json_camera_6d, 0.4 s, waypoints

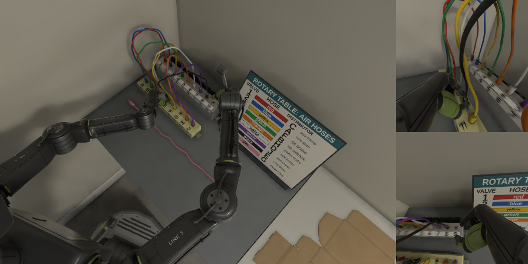R 76 -140 960, -52 -4 85, 82 -31 48, 13, tips 15 28 124, 15 67 125, 6 44 74, -10 41 66, -22 39 59. L -142 -149 1117, 54 -6 84, 57 76 -31, 8, tips 18 -31 124, 16 -63 126, 6 -45 63, -10 -42 56, -22 -42 52. Base. Camera 1034, 1 -42 -91
{"right": {"position": [0.076, -0.140, 0.960], "rotation": [-0.241, -0.951, -0.192, 0.819, -0.306, 0.485], "gripper": 0.013, "thumb": [0.015, 0.028, 0.124], "index": [0.015, 0.067, 0.125], "middle": [0.006, 0.044, 0.074], "ring": [-0.010, 0.041, 0.066], "little": [-0.022, 0.039, 0.059]}, "left": {"position": [-0.142, -0.149, 1.117], "rotation": [0.618, -0.648, -0.445, 0.570, 0.759, -0.314], "gripper": 0.008, "thumb": [0.018, -0.031, 0.124], "index": [0.016, -0.063, 0.126], "middle": [0.006, -0.045, 0.063], "ring": [-0.010, -0.042, 0.056], "little": [-0.022, -0.042, 0.052]}, "base": [0.000, 0.000, 0.000]}

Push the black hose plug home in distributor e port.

{"right": {"position": [0.075, -0.140, 0.960], "rotation": [-0.242, -0.951, -0.193, 0.820, -0.307, 0.484], "gripper": 0.013, "thumb": [0.015, 0.027, 0.124], "index": [0.015, 0.067, 0.125], "middle": [0.006, 0.044, 0.074], "ring": [-0.010, 0.041, 0.066], "little": [-0.021, 0.039, 0.059]}, "left": {"position": [-0.143, -0.150, 1.113], "rotation": [0.618, -0.648, -0.445, 0.569, 0.759, -0.315], "gripper": 0.010, "thumb": [0.015, -0.029, 0.124], "index": [0.015, -0.064, 0.125], "middle": [0.006, -0.044, 0.071], "ring": [-0.010, -0.040, 0.063], "little": [-0.022, -0.040, 0.058]}, "base": [0.000, 0.000, 0.000]}
